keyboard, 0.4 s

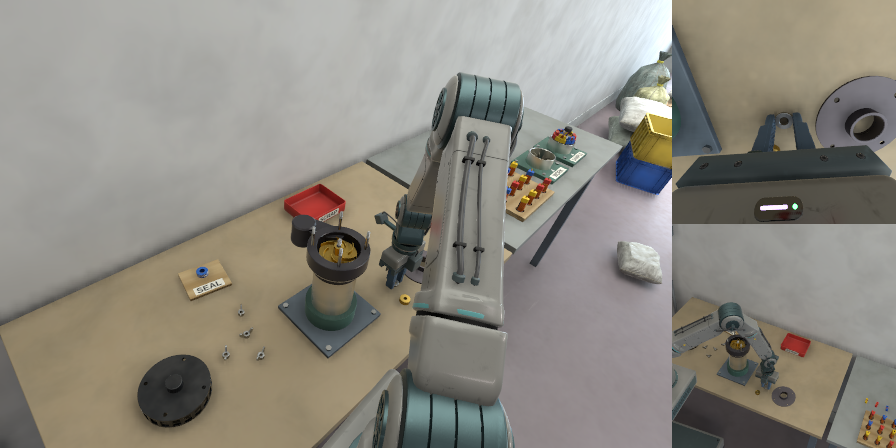R 223 737 657, 0 100 0, 72 0 69, 24. Base. Camera 1529, 7 65 76, 100 -10 0

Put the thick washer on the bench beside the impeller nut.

> z13 B 0 0 0.1
